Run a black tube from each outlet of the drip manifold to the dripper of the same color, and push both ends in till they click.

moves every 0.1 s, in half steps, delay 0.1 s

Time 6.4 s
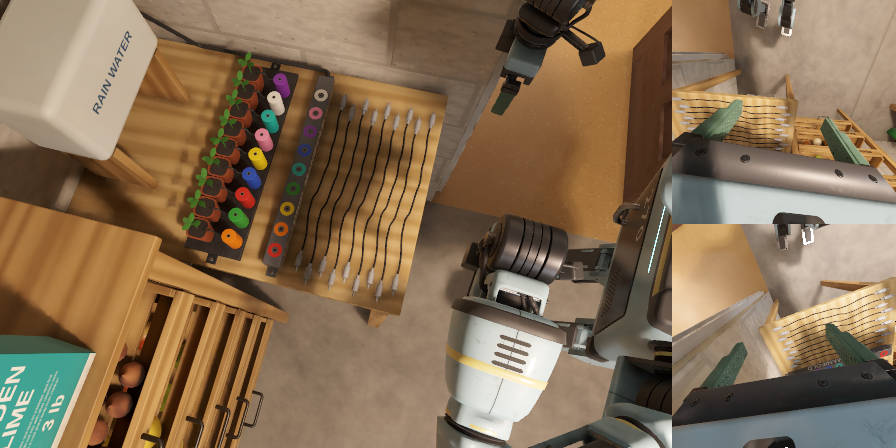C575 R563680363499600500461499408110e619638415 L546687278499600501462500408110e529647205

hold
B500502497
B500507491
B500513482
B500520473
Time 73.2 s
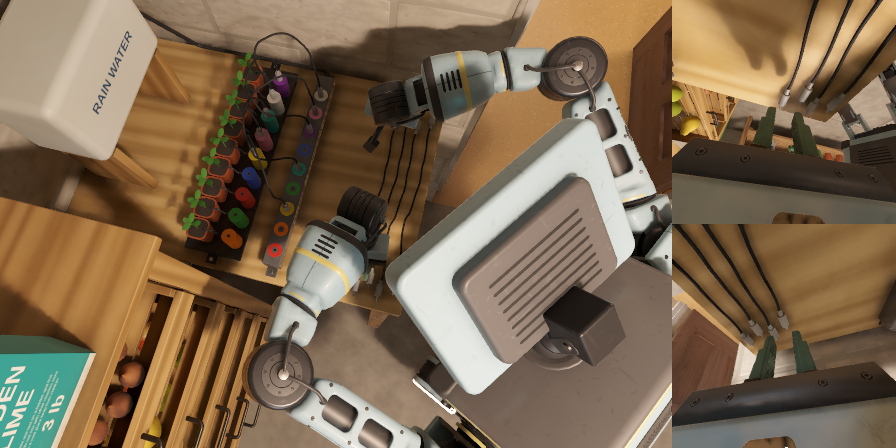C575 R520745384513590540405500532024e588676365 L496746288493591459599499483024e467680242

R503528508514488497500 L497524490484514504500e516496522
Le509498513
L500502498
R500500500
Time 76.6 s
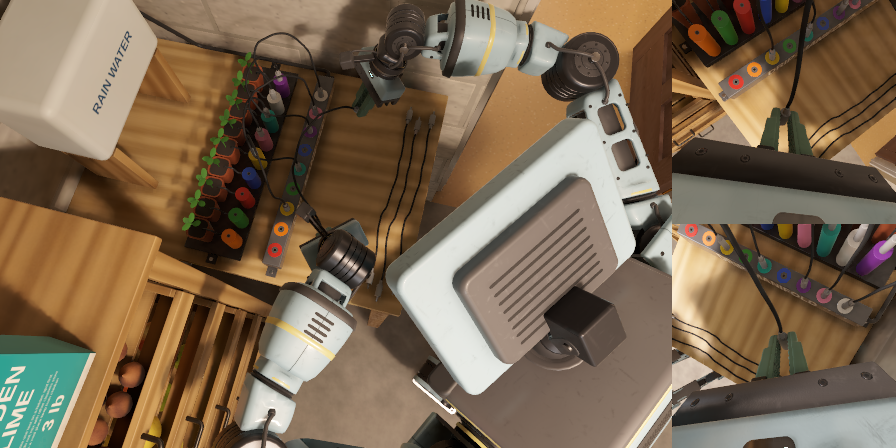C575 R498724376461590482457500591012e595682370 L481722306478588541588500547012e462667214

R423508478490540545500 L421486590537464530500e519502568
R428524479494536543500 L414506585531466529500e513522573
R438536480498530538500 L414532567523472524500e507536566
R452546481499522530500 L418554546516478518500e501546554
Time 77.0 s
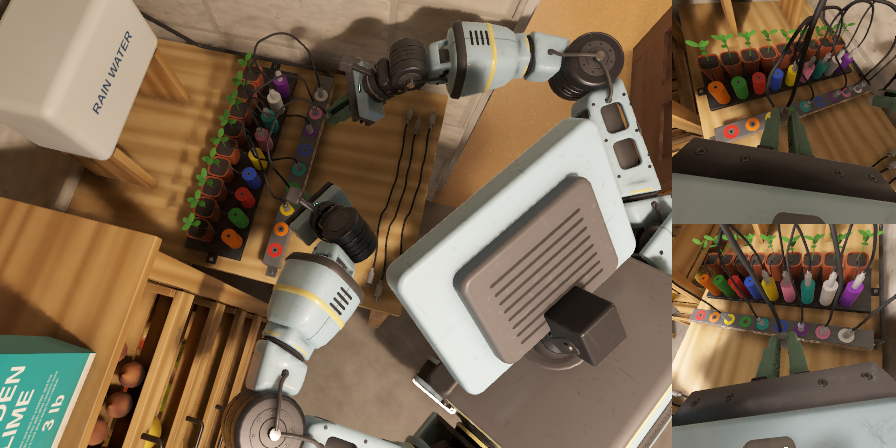C575 R481723371426567494491500600012e598684371 L463717327444563554570500572012e465667227

R456550484500516524500 L421558532512482515500
R457554488502512518500 L424554524507486511500
R459548494501508514500 L438544518505490508500
R466536499499506510500 L455530513503494506500
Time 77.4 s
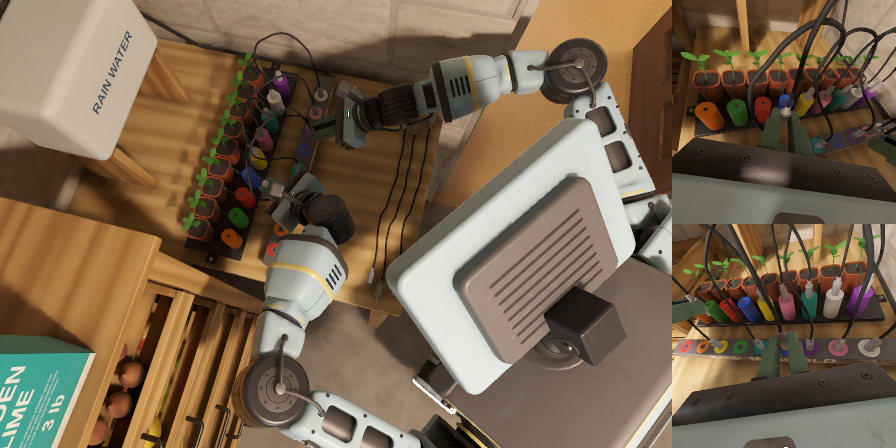C575 R472732368416553503504500600012e592687370 L448726334432552551560499580012e465677236

R480522502 L475514507502496504500
Re490504497
L498500498
L500502498
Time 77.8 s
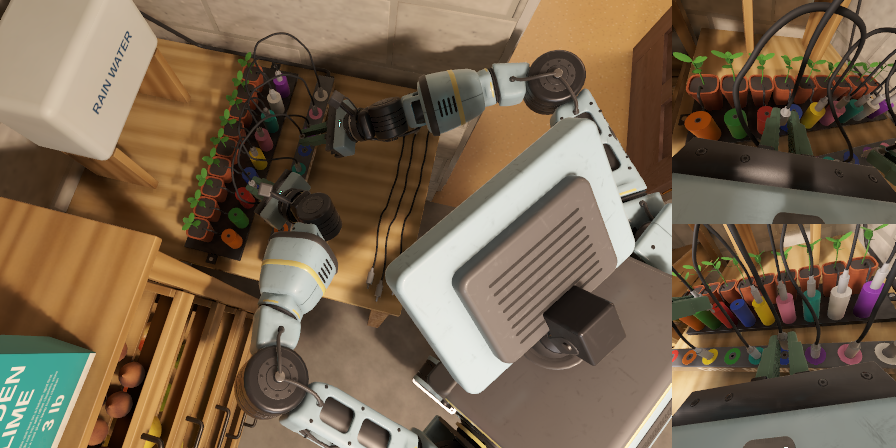C575 R466739367413549506507501600012e588693369 L440731337428548550556500583012e465681238

R500502500
hold
hold
hold
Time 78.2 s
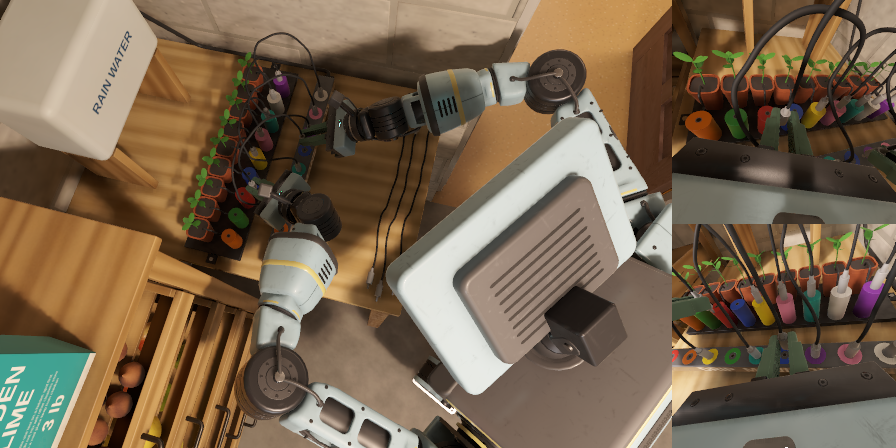C575 R466739367413549506507500600012e588693369 L440731337428549549556500583012e464681238

R501508492 L497498510
R501516486 L490498521
R501518490 L487498531
R500516498 L484496536
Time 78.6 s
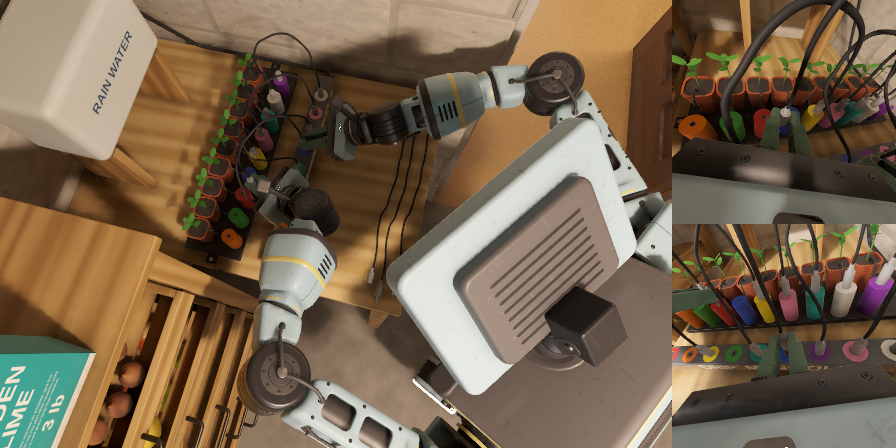C575 R466741365413549506507500600012e588695370 L438731339428549549556500583012e465682240

R498518500 L485496534e517502528
R496522498 L489500527e514502523
R498528498502500498500 L492502517
R500540500501500492500 L495502509
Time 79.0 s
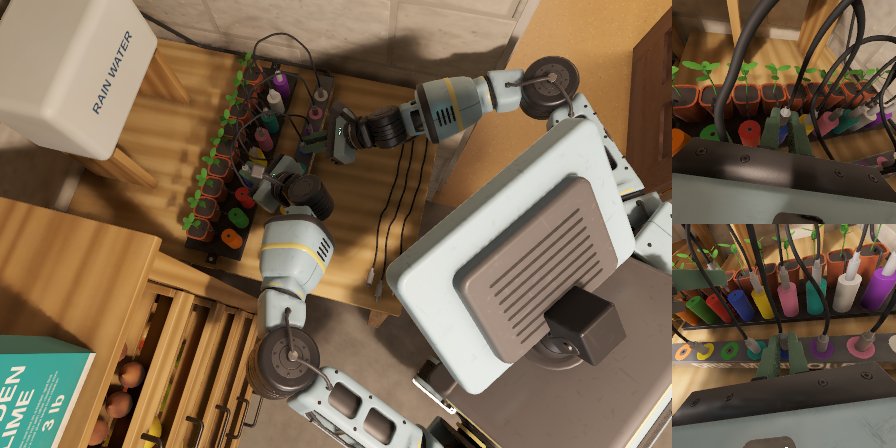C575 R465744365413548506507500600012e588699370 L436731346428549549556500583012e468683245

R500554500499500488500e485506493 L496504504
R502556502499502488500e481498492
R502558502497502488500e485504493
hold
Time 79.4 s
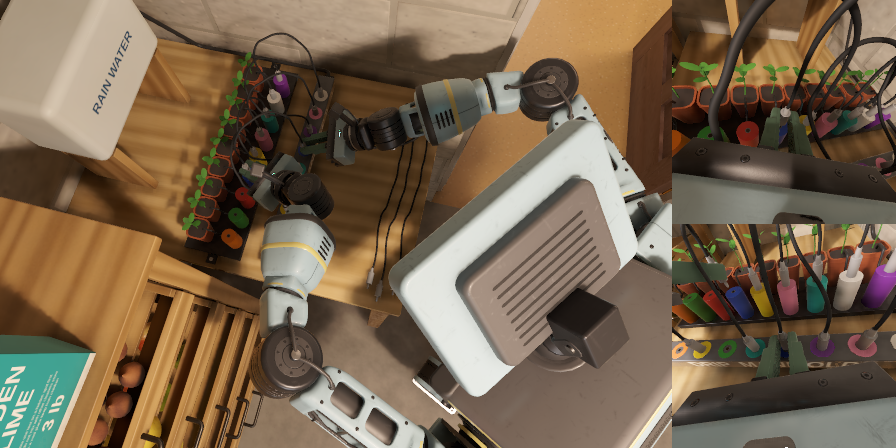C575 R465745365413549507507499600012e587699369 L436730346428548550556500583012e469684246

hold
R502544500
R502526500499500494500
R502508500500500500500
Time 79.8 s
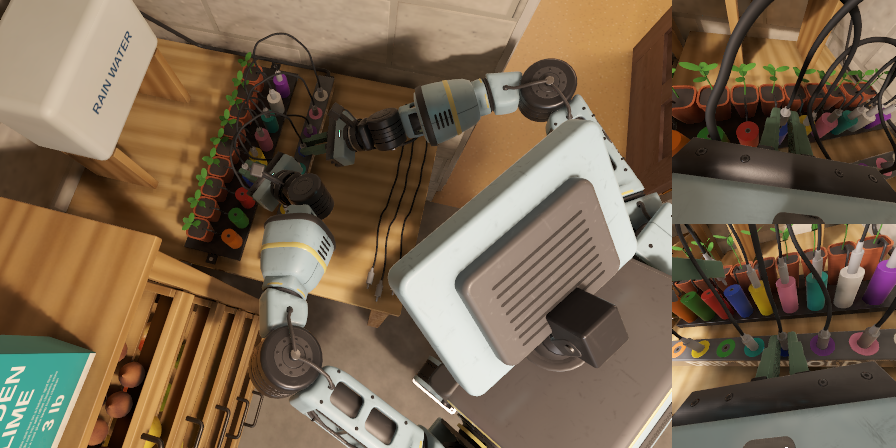C575 R465747365413549506507500600012e586699369 L435731346428548550556500583012e469684246

R500502500
R500502500
hold
hold
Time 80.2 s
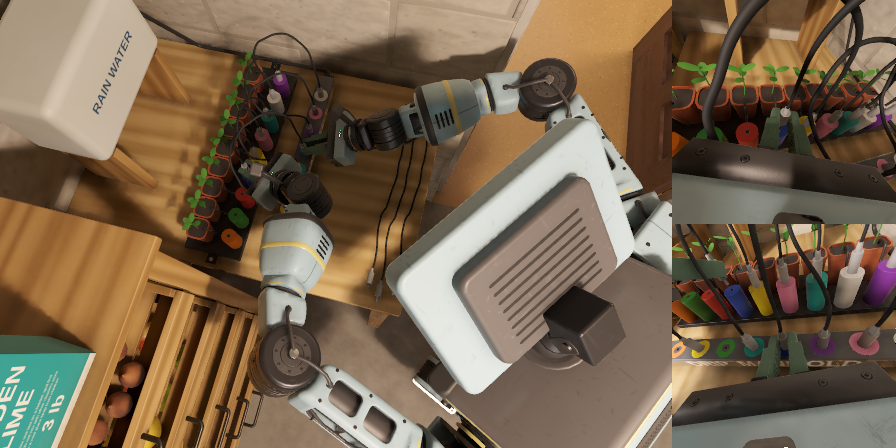C575 R465747365413549506507500600012e587700370 L435731347428549549556500583012e469684246

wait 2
R500506500 L500506500498500498500
R500508500500500496500 L500512500
L498518502
L496524502
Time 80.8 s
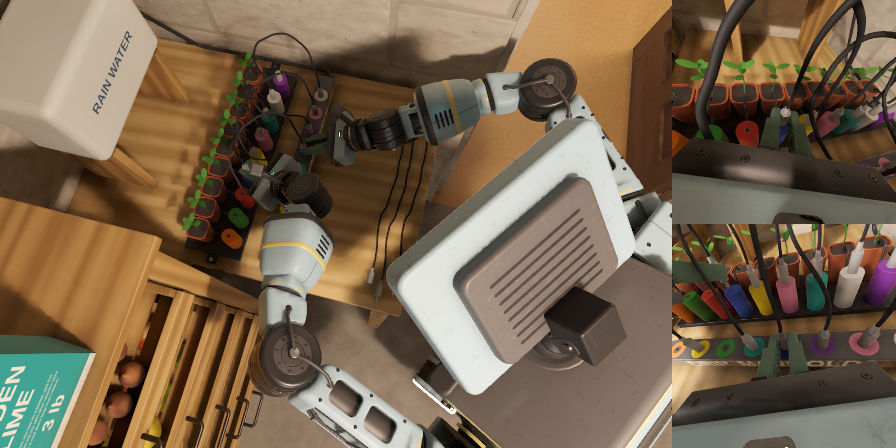C575 R465747365413549506507500600012e587700369 L435732347428550549556500583012e469684246

L498532502498500496500
L500540500495500492500
L502552500493500491500
L502558498493500491500
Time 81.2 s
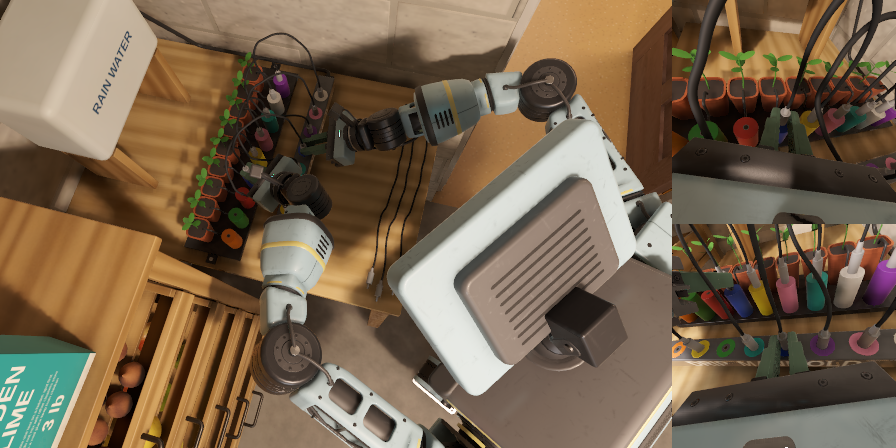C575 R465747365413549506507500600012e587700369 L435735347429550549556500583012e468687247

L502556498
L502552498491502489500
hold
L502548500491500491500
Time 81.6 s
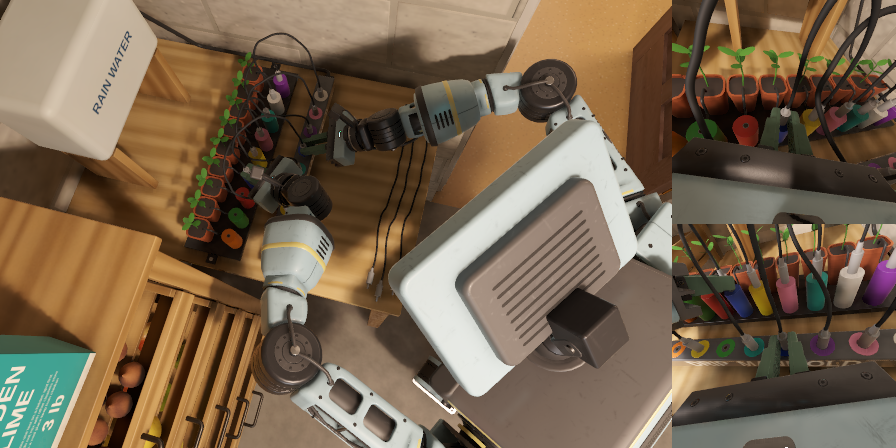C575 R465747365413549507507500600012e586700369 L435737347429550549556499583012e468688247

R500506500500500498500 L502528500495500494500
R500504500500500500500 L500508500498500500500e502492498
L502504500
hold
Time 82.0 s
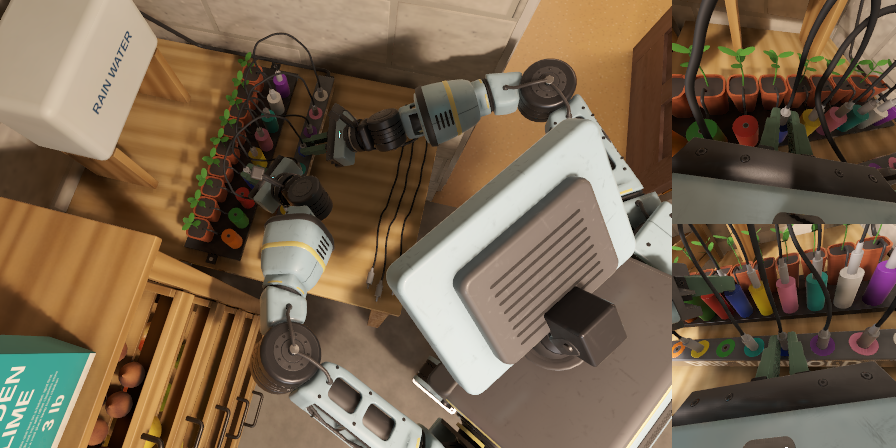C575 R465747365413549507507500600012e587700370 L435737347428550549556500583012e468687247

hold
R500504502500500500512 L502504500500502500512
hold
R500502500
hold
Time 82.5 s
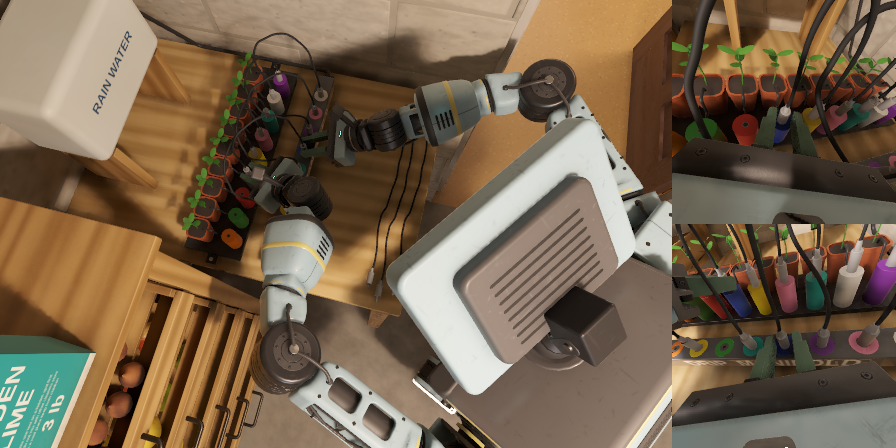C575 R465747366413549507507500600024e587701370 L435737347429550549557500582024e468687247

R504496498 L507492493
R512494499 L524482481
R522488498500500498500 L545468469500500498500
R530484497500498496500 L564458457498502498500
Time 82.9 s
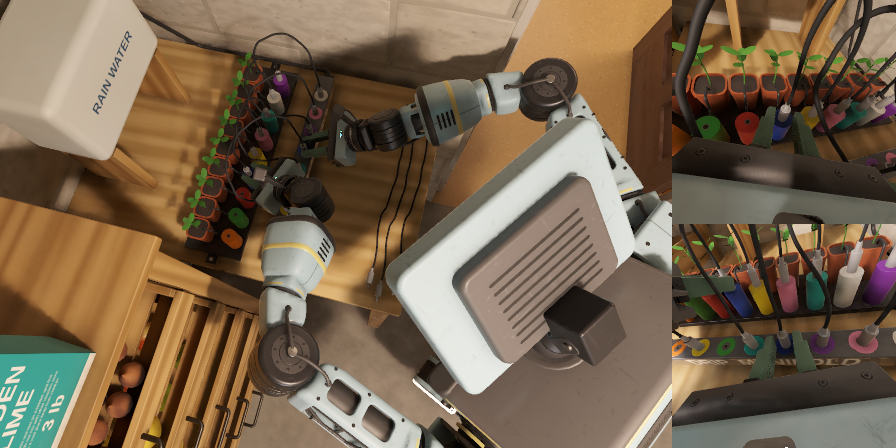C575 R466746365413549507507500600024e588700370 L437736345429550549557500582024e468685246

R536480494499496494500 L575448450495504494500e496444460
R540480494499492492500e526448503 L585446445493508491500e500438458
R537480490499488488500e518434496 L583450447491512487500e500446458
R533484489500486482500e511440493 L572462457486516483500
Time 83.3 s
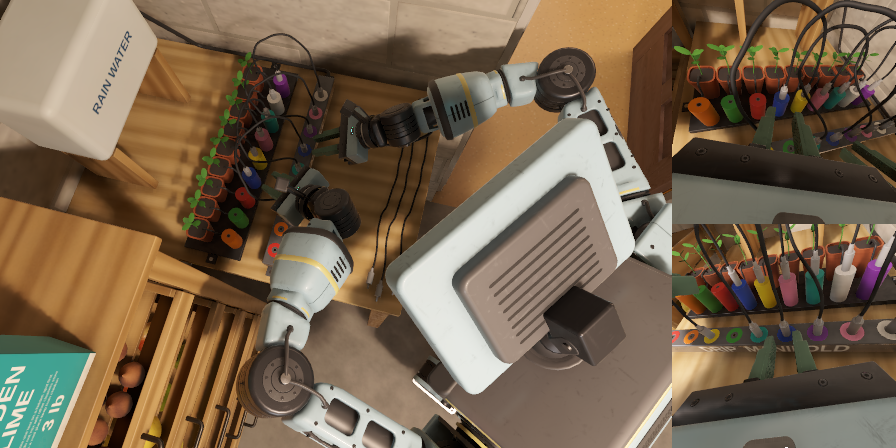C575 R473743364414552505505500600024e594693372 L450727337431553550559500581024e467675238

R529490487500484480500e512460495 L563474464484518482500
R531490487502482476500e512488501 L563478468482520480500
R547492485505472467500e519504506 L577480466474526477500
R564498479506462459500e515508507 L589484465467534471500
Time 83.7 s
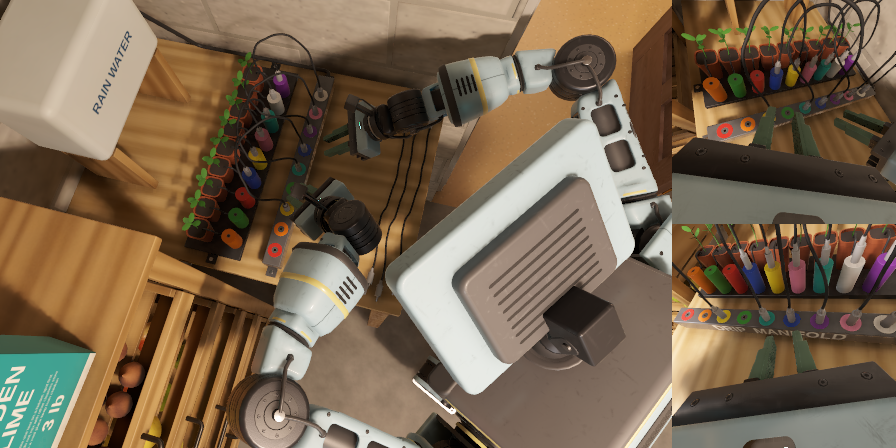C575 R480739362423564495493499600024e597685371 L468718326447567552570500572024e466667229

R579498484509456453500 L593492464461538470500
R583502490513454450500 L591508465457540470500
R585508504519452450500 L582528460453542473500
R584508520525452451500 L572542455451542475500
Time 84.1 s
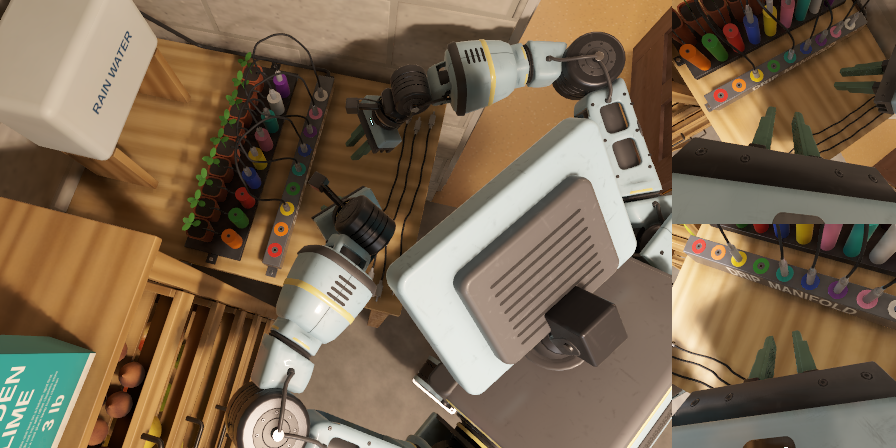C575 R496739358452586482464500593024e599684372 L487717319475588541586501550024e467665228

R582510536529452453500 L557556448450540479500
R579510548534452456500 L547564443448540485500
R572510557538452460500e486470485 L538564440449540489500
R565510568543452464500 L530562439449540491500
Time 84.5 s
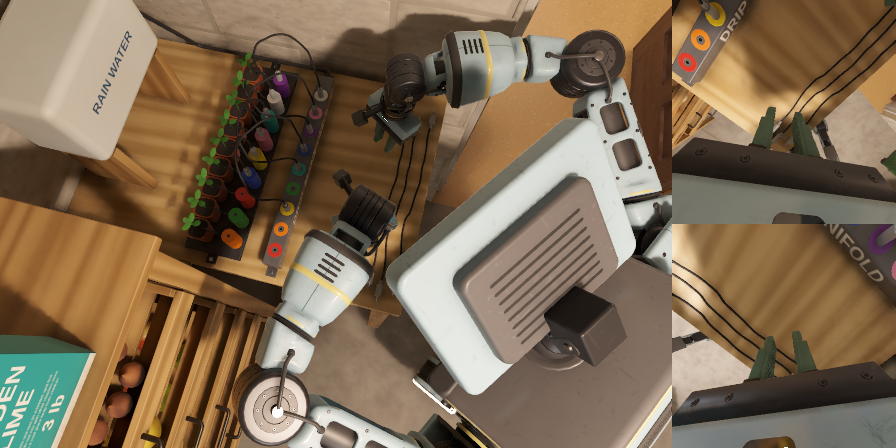C575 R514741365489599490433500574024e597680370 L500728308497600509598501522024e467671234

R554510577545454467500 L516552442449538497500
R543510584547454471500 L507544445450536501500
R530516575544458475500 L502542456456532502500e520518542
R522526558538464482500 L499542466462528504500
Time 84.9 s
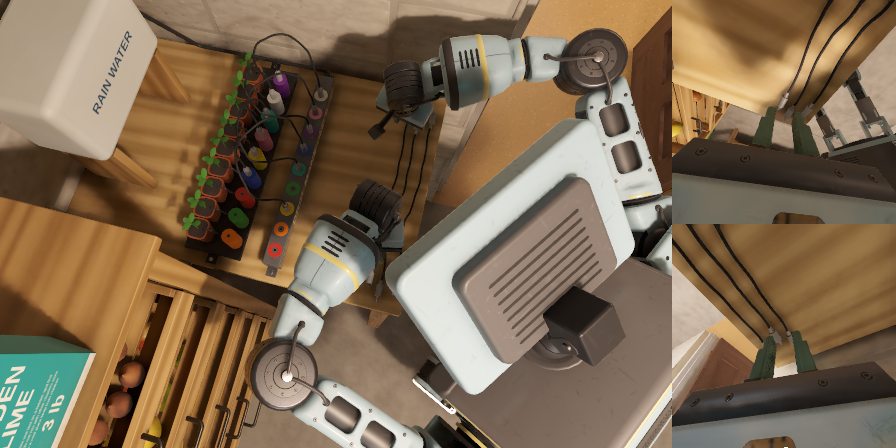C575 R526743380511597523411499546024e595676368 L504740295498596472600500493024e469678244

R512530537531472489500e503518508 L498540476470522505500
R506530521521480494500e503524510 L501536488480516504500e519514530
R503522510512490497500 L500522496490508503500e514504519
Le507498507
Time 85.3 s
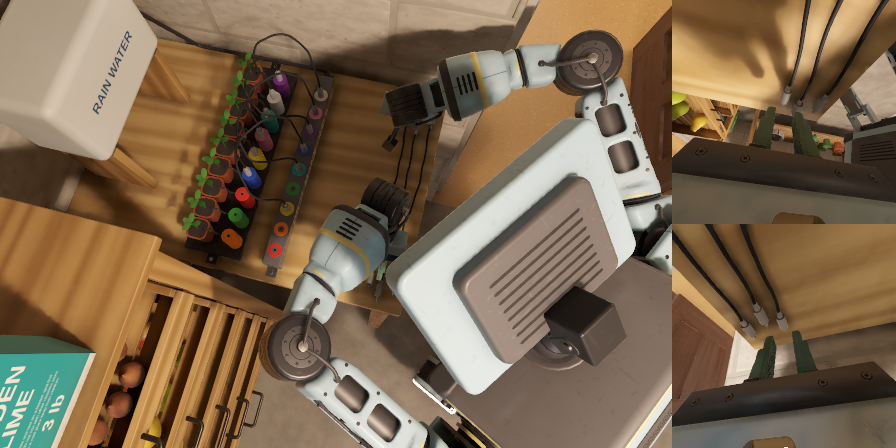C575 R529749389513588547404500526024e595678368 L504749290489587453597499476024e473682252

hold
hold
hold
hold
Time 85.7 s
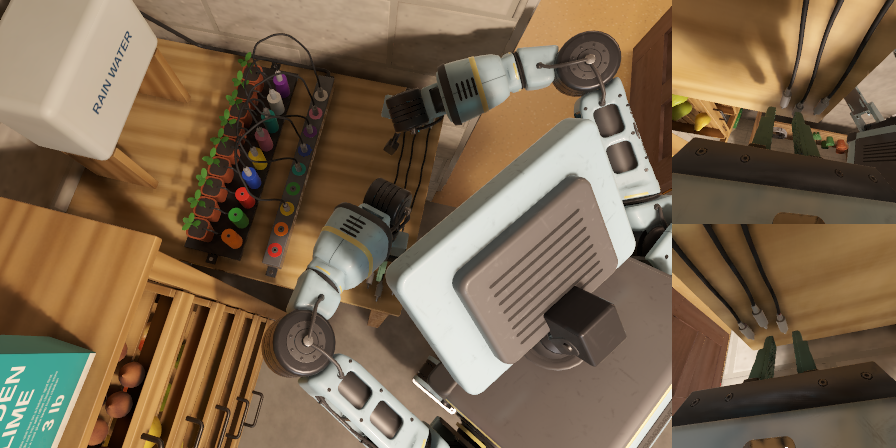C575 R529750389513587549403500525024e595678368 L504750290488587451597500475024e474681252

R498514500500500500496 L498514502500500500496
R498528500 L496528502
R498534502 L496534502
R498530502 L498532502
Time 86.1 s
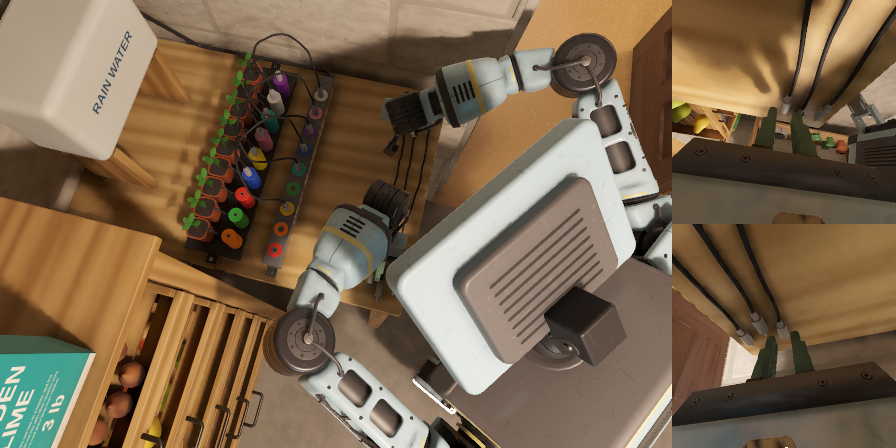C575 R529753389513587548403500525020e594680369 L504752290488586451597500475020e474683253

R500522500 L502522500
R500512500 L502512500
L500504500
hold
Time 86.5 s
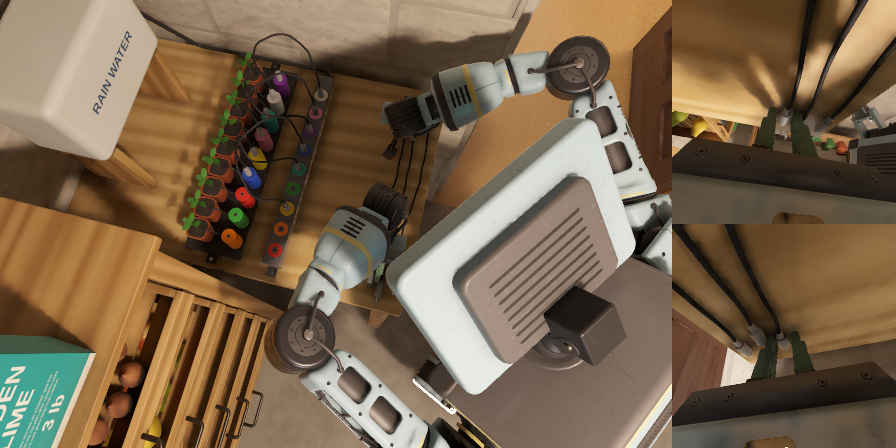C575 R529758390513586549403500525020e593682369 L504757290488586451597500475020e474686254

R500502500500500500480 L500502500500498500480
hold
L500502500500500500500
hold
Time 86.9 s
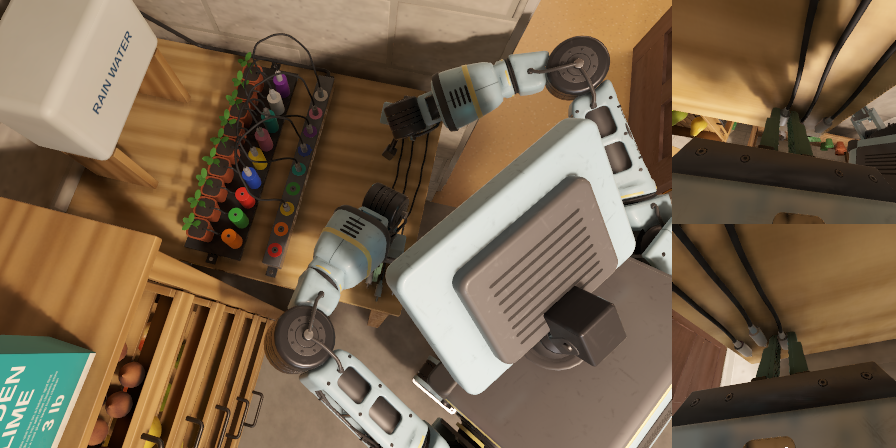C575 R529758390513586549403500525012e593682369 L503757290488586451597500476012e474686254

hold
hold
hold
R497482494490508503500 L498482502510490497500
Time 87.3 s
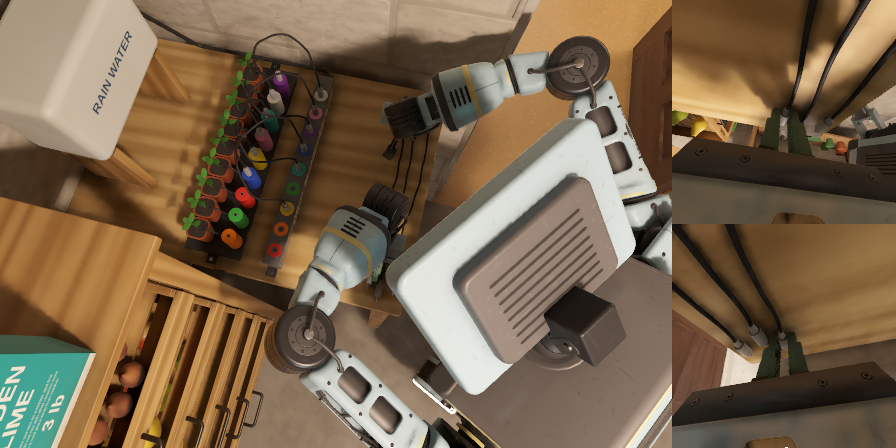C575 R529758390513586549403500525012e593682369 L504757290488586451597500475012e474686254

R491460487479518506500 L497462506522478496500
R476438478469526511500 L489444509534468497500
R463430472461530516500 L481440510542460498500
R450424465456536521500 L473438511548454499500
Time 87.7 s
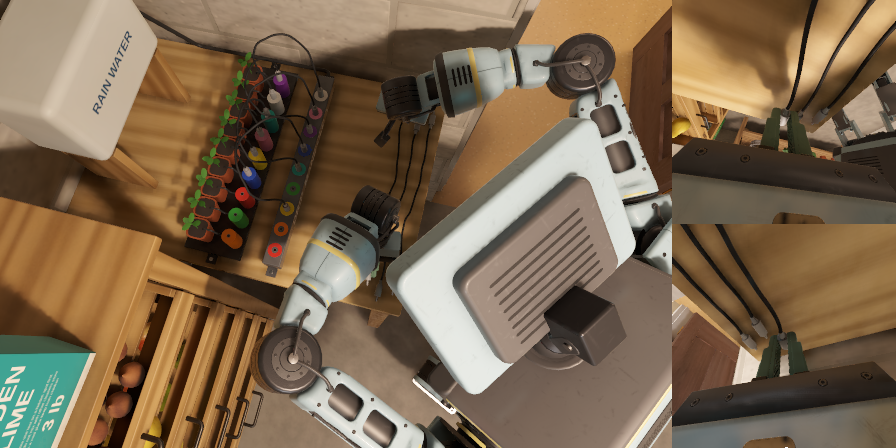C575 R525748386513594531408500539012e594681369 L502749292497594467600501493012e470681246

R441426458454538525500 L467440511553450503500e468456401
R435430454457538528500 L465444510553450509500
R431430453457540532500 L461446510552448515500
R427436449459540536500e494496497 L457452510550450521500
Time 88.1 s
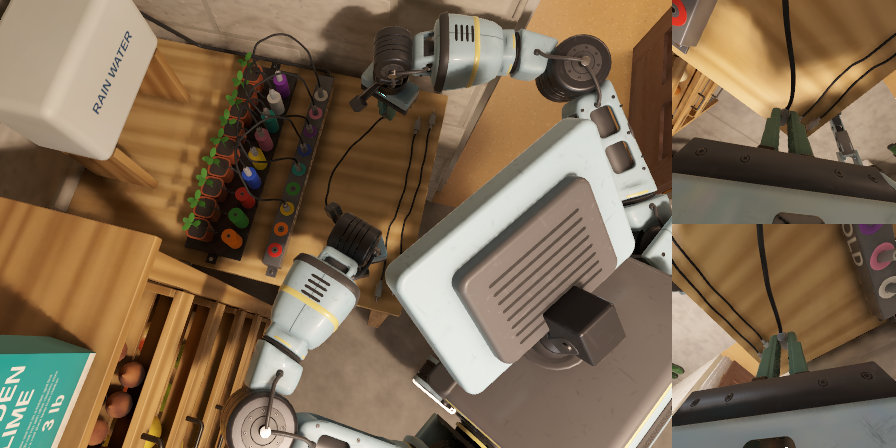C575 R512732377497600497422500563012e590680367 L495736294498600505595500530012e462672225

R420442446462538540500 L453454511547450525500e496478440
R415446436466538542500 L449458509545450530500e496494462
R411452431470538541500 L447464509541450532500e496502482
R408462423474534541500 L443474512535452533500e496508502
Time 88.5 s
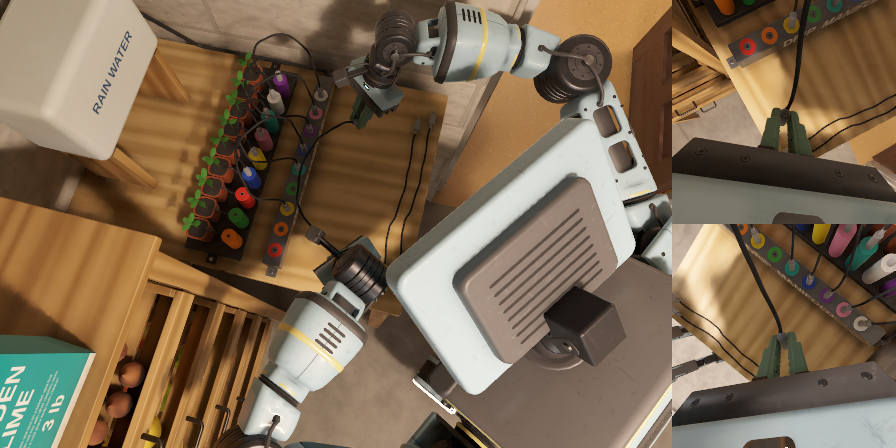C575 R497721367469592477441500581012e590680367 L486727296476592531581501559012e461668212

R403472417480532540500 L439480512529456531500
R401486417484528538500 L439490512523460530500
R397494418487526535500 L441496510519464530500
R392506430489526533500 L441508510517468528500
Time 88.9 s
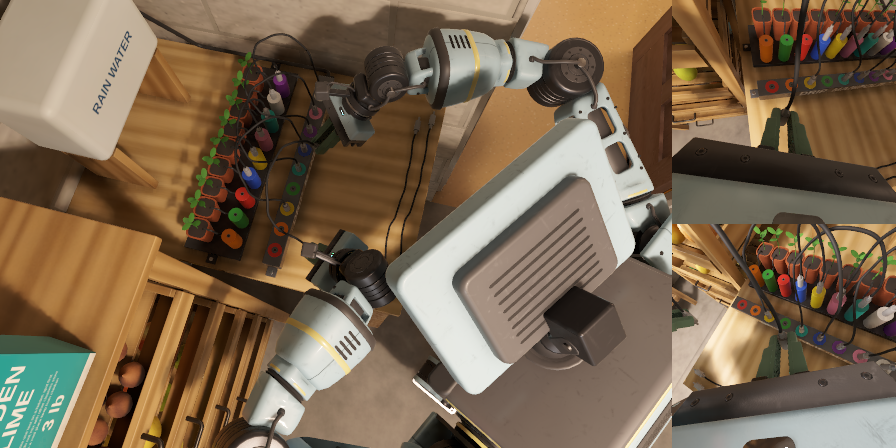C575 R477714350439575474462500592012e587681366 L473723298446575537557500582012e461668215

R386518443491524531500 L443518510515470529500
R382536466494522525500e419512450 L447532509511472525500e505516546
R384546484498522520500e414522440 L451542511508476521500e505522548
R397552494500518516500e420536444 L453548511506484516500e499530534
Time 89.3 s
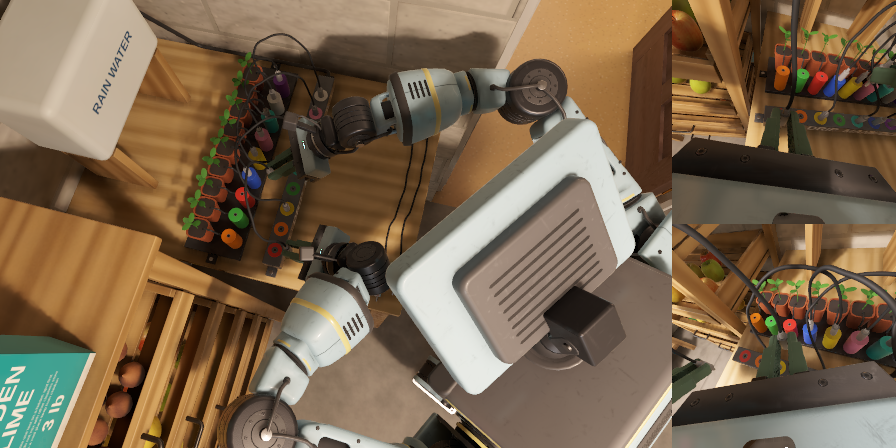C575 R450719338419557483481501598012e573683358 L460727300422557528534500594012e462671223

R415552496501512514500 L455548509503488512500e497532526
R439542498503508510500 L463538508503492508500
R462532498503506506500 L473528507501494506500
R480518500 L484516504
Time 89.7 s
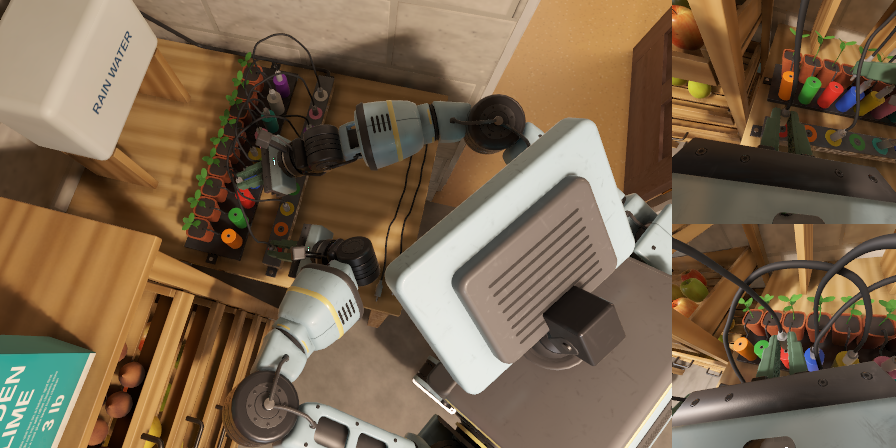C575 R433728337414549490489500599012e558691347 L450737302416549522526500597012e462677230

R494508501
R500502500
R500502500500500500500
R500500500
hold
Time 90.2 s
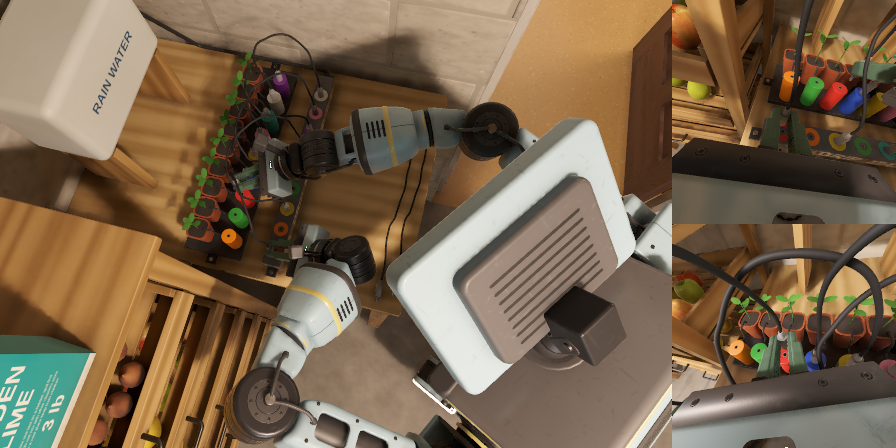C575 R432730337413549491490500600012e556694345 L449738303415549521525500597012e462679230

hold
hold
R502504496 L503510508500500498500
R503508492 L505518512500500496500
R503512492 L505520510500500496500
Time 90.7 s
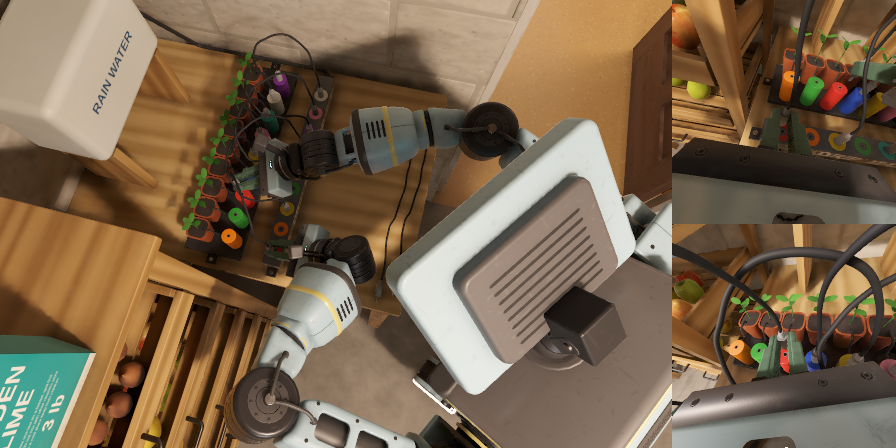C575 R432730337413549491490500600012e556693345 L449739303416549521525500597012e462679231

R503512494 L502516504
R502512496 L498518502
R500512500 L496522500
R498516500 L498532500500500496500
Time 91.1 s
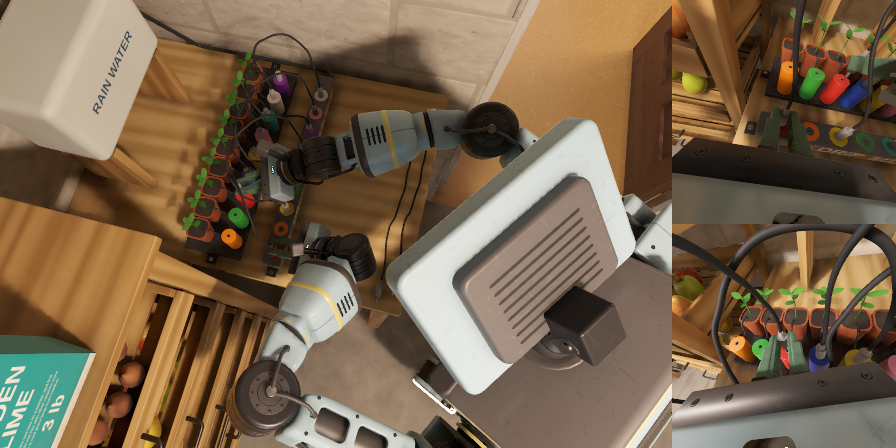C575 R433732335413549491490500600012e556693345 L450743305417551521525500597012e462682233

R496520498 L502542500497500492500
R496524498 L502546500497500490500e499516506
R498528502500500496500 L502548500497502488500
R500536502501500492500 L502540500
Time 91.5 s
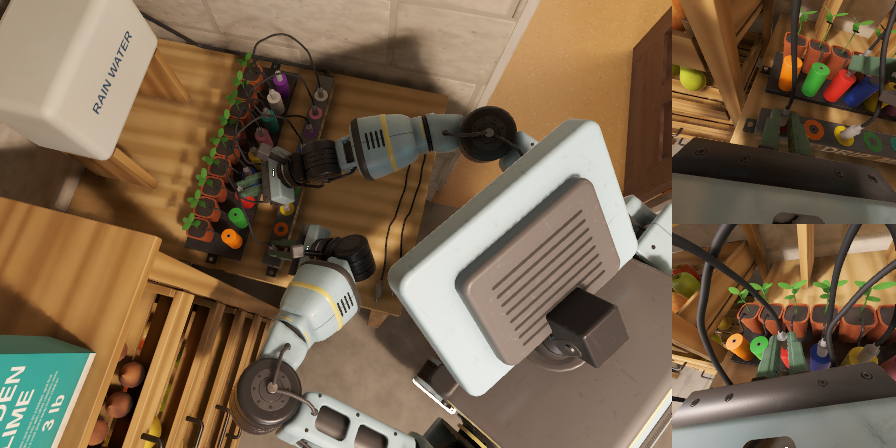C575 R432735335413548492490500600012e555695345 L449746304416551521524499597012e462684234

R500546500501500488500
R500552500501500486500 L502534500
R502562500500500484500 L502528500495502490500
R502562500 L502524500495502492500
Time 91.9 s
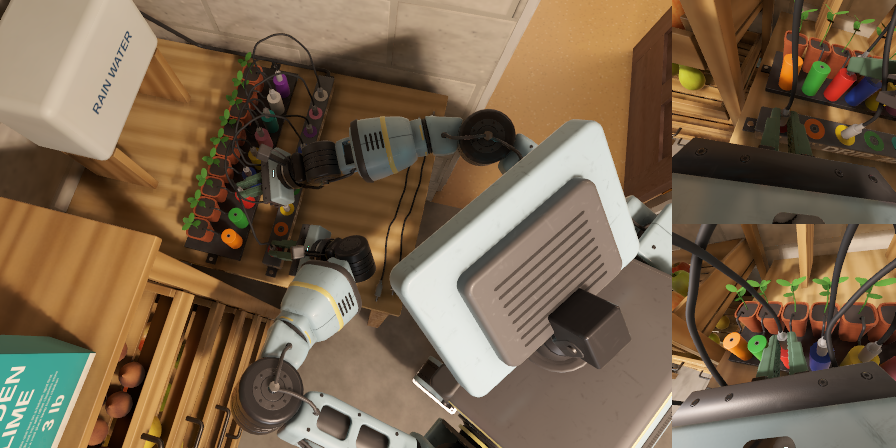C575 R432736335413549492490499600012e555697344 L449746304416550521524499597012e462684234

R502556500501500486500 L502518502
R502530500499500492500 L502512502498502496500
R502506500500500498500 L502506502498502498500
R502502500498500500500
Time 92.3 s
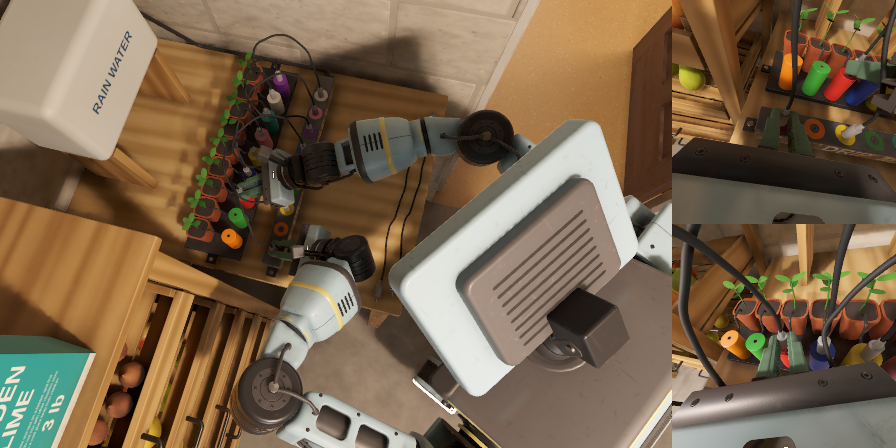C575 R432738335413549492490500600012e555697344 L449746304416551521524500597012e462684234

L502504500
hold
hold
R502502500500498500512 L502504500500500498512
hold
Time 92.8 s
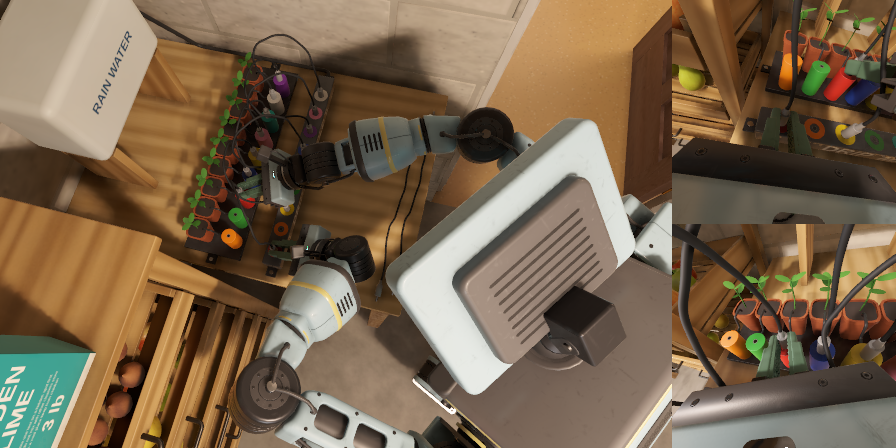C575 R432738335413549492490500600012e555696344 L449746304417551521525500597012e462684234

R502500500498500500500
hold
R510492503 L504498500
R533482505 L512494499
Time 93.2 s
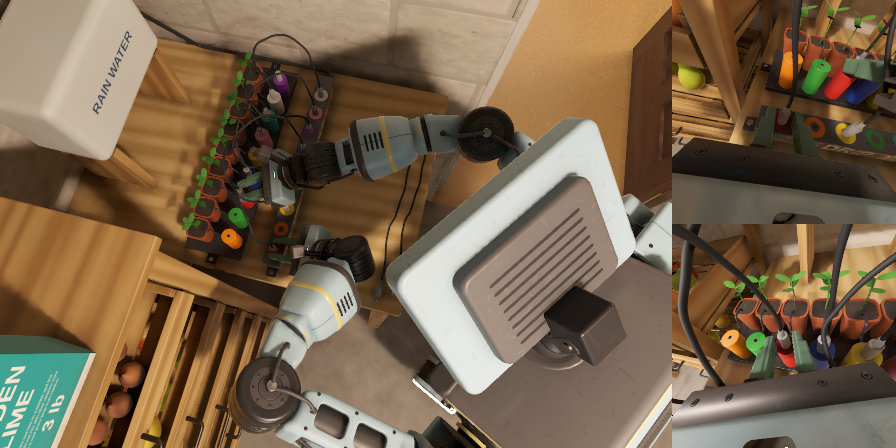C575 R432738335413549491490500599024e555696345 L450747304417551521525500597024e461684234

R559468510502500498500 L522488498500502500500
R583456510502498496500 L530484497498502498500
R600450510499494494500 L536482498497504494500
R610448513501490488500 L542480502497510490500
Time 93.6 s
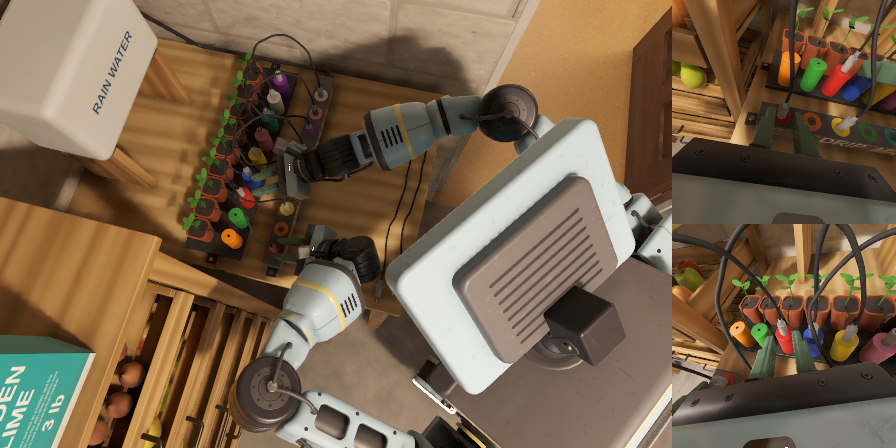C575 R443731337414550491489499599024e564683351 L454744304417552522525500597024e462683234

R612452513502486482500 L545482510495516486500e503478492
R607456509505478473500e586506554 L550486517492522481500e503478490
R608464511509470467500 L557490522489528473500e498484484
R614474515512464459500 L571494523482536466500e496488482
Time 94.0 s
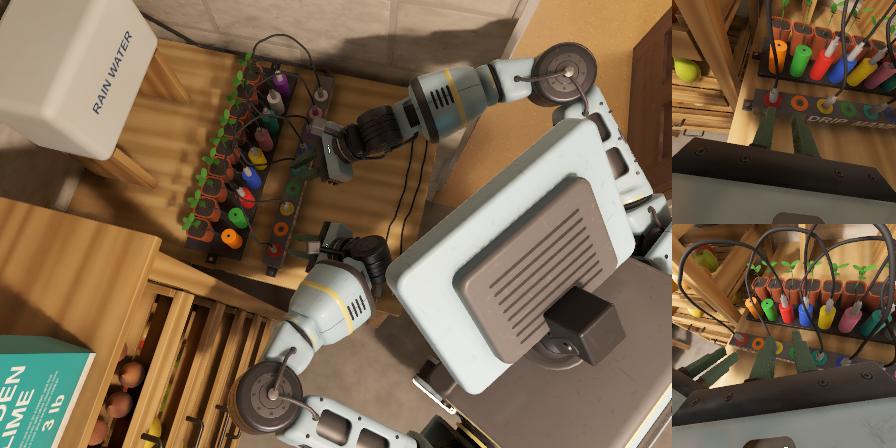C575 R467721339422560485480499598024e584676363 L464741306426561529536501593024e463678233

R622482516515458452500 L585496522478546460500e496490482
R623494520519456450500 L594500513472552459500
R617508528525456451500 L597502504466552459500
R607528540529456453500 L589506489462552462500
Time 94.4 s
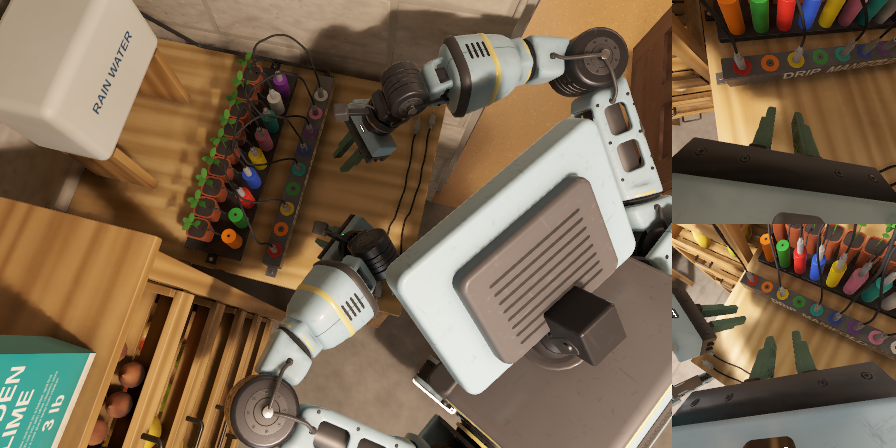C575 R492717343451583475454499589024e595675367 L481739310456582536564501577024e462676229

R600544550532456455500 L582506476458554466500
R592558559536458456500e502494498 L570506461455554470500
R585564568538458460500e502494498 L563508451451552475500
R578564575541460464500e502498500 L553508444450552481500
